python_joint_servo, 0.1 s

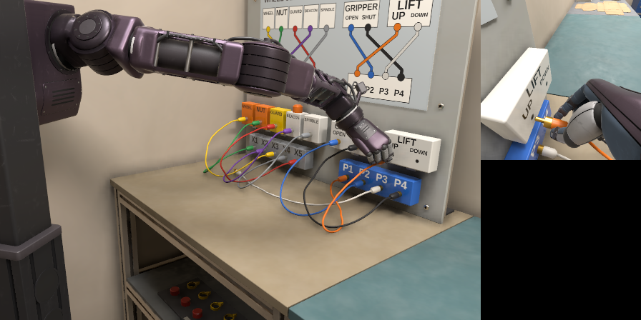R joints -34 82 22 75 43 -66 147, 344 -708 144, 55 -31 -77, -68 -70 -20, 3, tips 8 29 104, 14 50 106, 5 38 54, -8 35 48, -19 34 44. Torso joints 739. Base. Camera -652 -627 408, 93 25 -28, 26 -97 1
arm.servo_j([-0.600, 1.438, 0.383, 1.317, 0.755, -1.156, 2.574])
arm.gripper.move(0.003)
arm.move_thumb(0.008, 0.029, 0.104)
arm.move_index(0.014, 0.050, 0.106)
arm.move_middle(0.005, 0.038, 0.054)
arm.move_ring(-0.008, 0.035, 0.048)
arm.move_little(-0.019, 0.034, 0.044)
torso.move(0.739)
base.move(0.000, 0.000, 0.000)

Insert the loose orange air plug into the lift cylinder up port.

arm.servo_j([-0.598, 1.443, 0.376, 1.313, 0.760, -1.152, 2.576])
arm.gripper.move(0.000)
arm.move_thumb(0.011, 0.038, 0.102)
arm.move_index(0.014, 0.041, 0.103)
arm.move_middle(0.005, 0.038, 0.053)
arm.move_little(-0.018, 0.034, 0.044)
